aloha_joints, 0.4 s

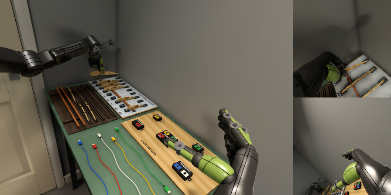R joints 2 24 34 118 -74 61 -150, 417 -275 288, 19 98 7, 94 -20 26, 96, tips 15 -12 123, 21 106 124, 4 106 125, -13 107 122, -28 104 102. L joints 52 42 -25 58 16 -79 78, 616 552 73, 26 -8 -96, -20 -98 2, 1, tips 15 -38 124, 21 -54 124, 5 -54 123, -10 -40 66, -21 -39 59. Torso joints 452. Base. Camera 174 -407 484, 57 67 -49, 79 -61 9
[0.914, 0.739, -0.439, 1.019, 0.283, -1.378, 1.370, 0.01, 0.015, -0.038, 0.124, 0.021, -0.054, 0.124, 0.005, -0.054, 0.123, -0.010, -0.040, 0.066, -0.021, -0.039, 0.059, 0.033, 0.418, 0.587, 2.059, -1.286, 1.064, -2.620, 1.00, 0.015, -0.012, 0.123, 0.021, 0.106, 0.124, 0.004, 0.106, 0.125, -0.013, 0.107, 0.122, -0.028, 0.104, 0.102, 0.452, 0.000, 0.000, 0.000]

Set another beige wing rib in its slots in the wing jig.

[0.992, 0.638, -0.469, 0.800, 0.174, -1.323, 1.480, 0.00, 0.016, -0.043, 0.123, 0.021, -0.051, 0.123, 0.005, -0.052, 0.122, -0.010, -0.040, 0.065, -0.021, -0.039, 0.059, 0.032, 0.418, 0.589, 2.061, -1.285, 1.065, -2.619, 1.00, 0.015, -0.012, 0.123, 0.021, 0.106, 0.124, 0.004, 0.106, 0.125, -0.013, 0.107, 0.122, -0.028, 0.104, 0.102, 0.452, 0.000, 0.000, 0.000]
